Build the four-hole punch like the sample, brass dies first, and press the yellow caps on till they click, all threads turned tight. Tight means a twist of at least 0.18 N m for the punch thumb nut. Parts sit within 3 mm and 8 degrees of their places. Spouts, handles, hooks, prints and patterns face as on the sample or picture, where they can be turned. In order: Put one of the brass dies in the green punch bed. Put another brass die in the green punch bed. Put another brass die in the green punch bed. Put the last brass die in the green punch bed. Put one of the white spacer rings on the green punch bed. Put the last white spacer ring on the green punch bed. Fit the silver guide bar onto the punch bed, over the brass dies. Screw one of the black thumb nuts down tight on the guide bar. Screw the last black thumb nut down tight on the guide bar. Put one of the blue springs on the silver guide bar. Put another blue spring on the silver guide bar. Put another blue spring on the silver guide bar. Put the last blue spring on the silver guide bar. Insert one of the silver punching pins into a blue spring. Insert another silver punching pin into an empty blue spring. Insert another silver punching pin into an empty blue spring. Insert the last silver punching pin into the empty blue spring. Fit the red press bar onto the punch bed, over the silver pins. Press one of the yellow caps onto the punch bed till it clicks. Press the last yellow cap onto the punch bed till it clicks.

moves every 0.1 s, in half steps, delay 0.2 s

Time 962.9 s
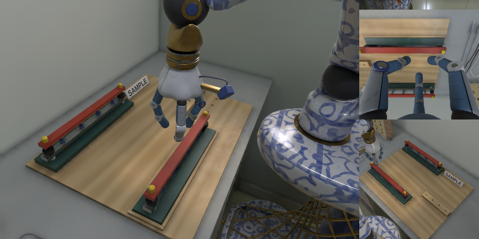C538 R501593356500600501417500445041t500471647i525515646m475514647e578507373

hold
hold
hold
hold
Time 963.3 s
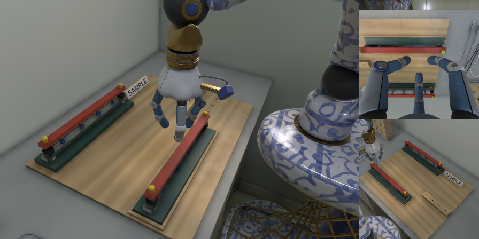C538 R501593356500600501417500445041t500471647i525515646m475514647e578507373

done
